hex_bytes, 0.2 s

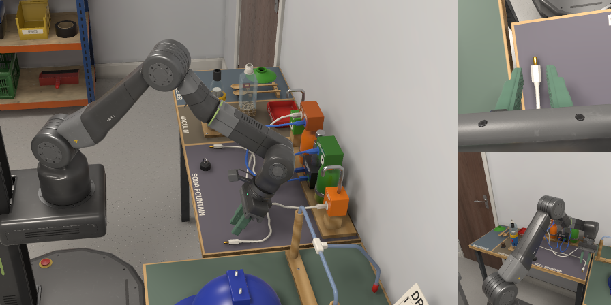R 56 1141 1210, -44 90 -5, -12 0 99, 28. Base. Camera 1209, 2 60 80, 100 -3 0

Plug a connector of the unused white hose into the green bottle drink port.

75780190280196C804BFA800800800
